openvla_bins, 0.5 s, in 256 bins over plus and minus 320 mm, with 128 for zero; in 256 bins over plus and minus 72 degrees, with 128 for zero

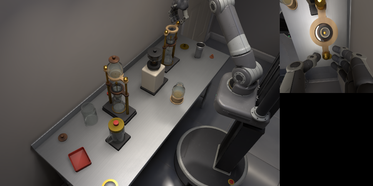R 279 -530 1629, -1 64 76, -67 -57 47, 34, tips 0 -30 176, 30 27 178, 0 28 178, -30 27 178. Base. Camera 2064, 1 -64 -77

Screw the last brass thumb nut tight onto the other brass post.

128 129 129 128 128 128 12 128 131 128 128 126 128 128 125 128 128 126 128 128 128 128
